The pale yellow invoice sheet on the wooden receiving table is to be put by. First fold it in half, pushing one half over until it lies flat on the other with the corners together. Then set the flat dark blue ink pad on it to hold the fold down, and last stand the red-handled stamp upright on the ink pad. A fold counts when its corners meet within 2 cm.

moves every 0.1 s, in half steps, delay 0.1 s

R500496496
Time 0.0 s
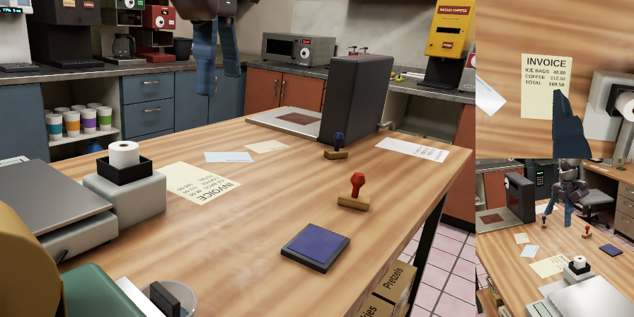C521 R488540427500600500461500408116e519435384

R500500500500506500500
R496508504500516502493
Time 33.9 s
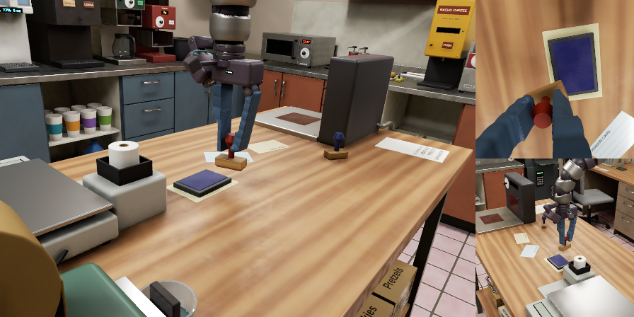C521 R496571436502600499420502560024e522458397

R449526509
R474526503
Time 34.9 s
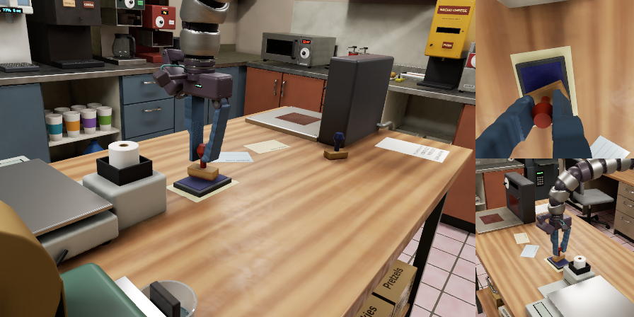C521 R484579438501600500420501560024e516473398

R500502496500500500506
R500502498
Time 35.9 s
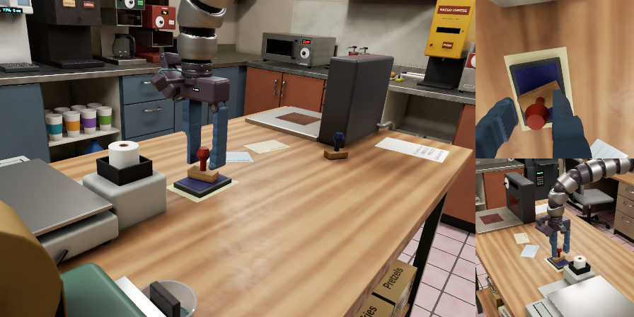C521 R482581439501600500420501560051e515476398

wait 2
R500478496
R502456496500500500503
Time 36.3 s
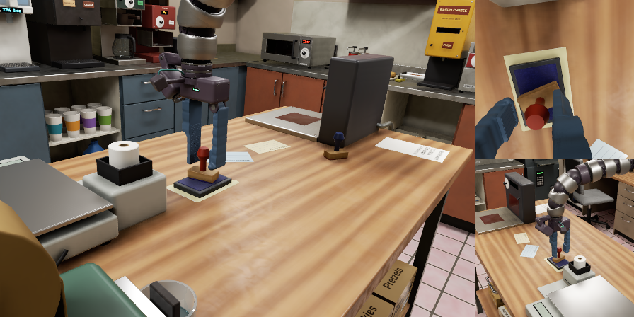C521 R482580439501600500420501560051e515476398

R505430490
R510414485500500502510
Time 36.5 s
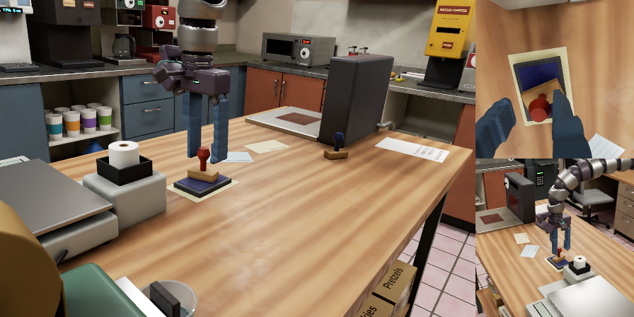C521 R483575439501600500420501560054e515472398

R524416468
R535426455498500498506
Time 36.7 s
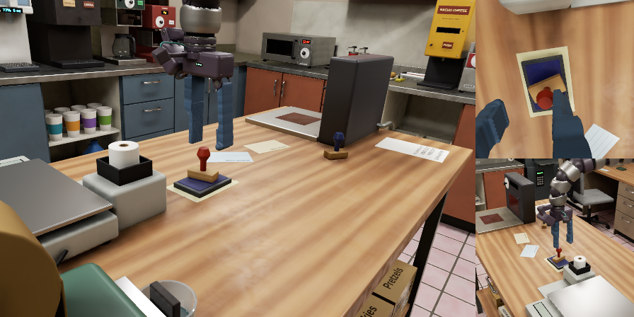C521 R484566437500600501420499560064e516462396

R531446459
R522464468
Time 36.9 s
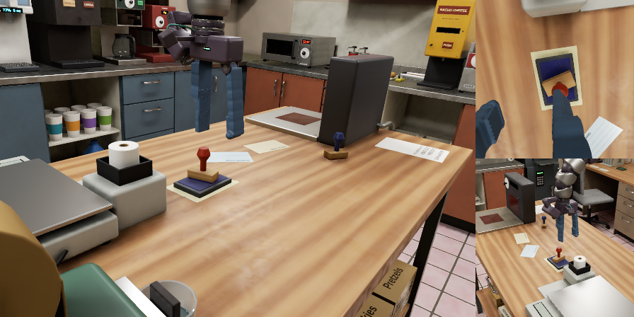C521 R488559432500600501420499560070e518451392

R514482481
hold
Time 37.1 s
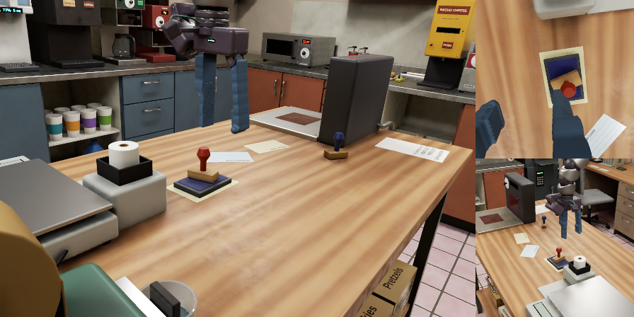C521 R490556429501600501420500560070e519446389

hold
hold
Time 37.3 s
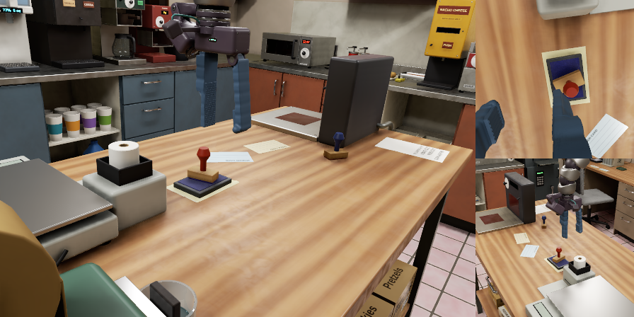C521 R490556429501600500420501560070e520445389

hold
hold
hold
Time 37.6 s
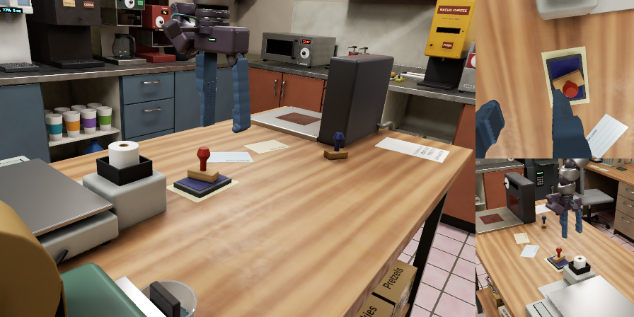C521 R490556429501600500420501560070e519445389

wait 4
R500496498
hold
hold
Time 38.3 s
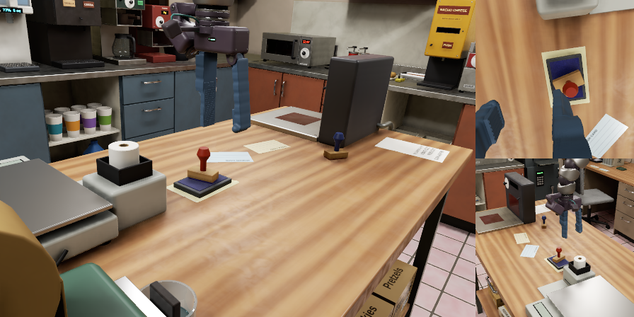C521 R490556429501600500420501560070e519445389

hold
hold
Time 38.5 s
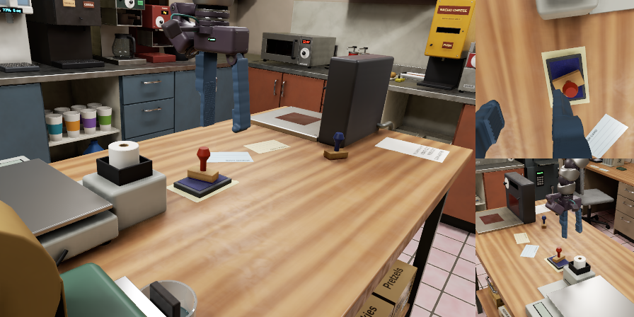C521 R490556429501600500420501560070e519445389

hold
hold
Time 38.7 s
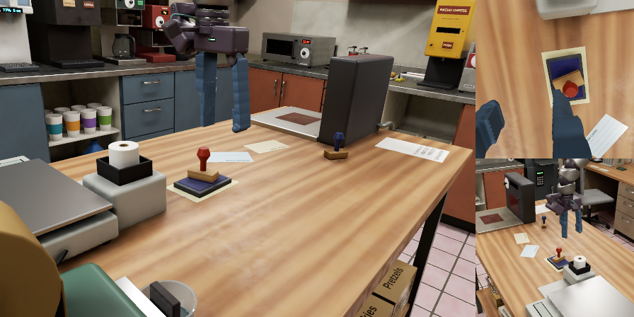C521 R490556429501600500420501560070e519445389

done
